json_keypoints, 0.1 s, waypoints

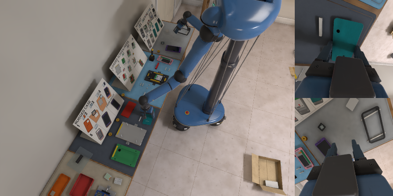R 399 -331 144, 34 -13 -93, -33 -95 1, 50. L 353 580 24, -14 0 -99, -99 -9 14, 71. Base. Camera 32 1256 1518, 22 -47 -85, -93 -37 -4
{"right": {"points": [358.5, -315.8, 256.1, 410.7, -298.1, 144.0, 388.1, -363.9, 144.7]}, "left": {"points": [369.9, 579.6, 142.7, 308.0, 575.7, 30.4, 397.6, 583.4, 17.5]}, "base": [0.0, 0.0, 0.000]}

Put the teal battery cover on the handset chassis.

{"right": {"points": [358.4, -316.3, 256.4, 410.3, -298.3, 144.1, 387.7, -364.1, 144.8]}, "left": {"points": [369.3, 578.5, 149.3, 311.0, 575.5, 36.3, 393.8, 582.7, 24.6]}, "base": [0.0, -0.6, 0.000]}
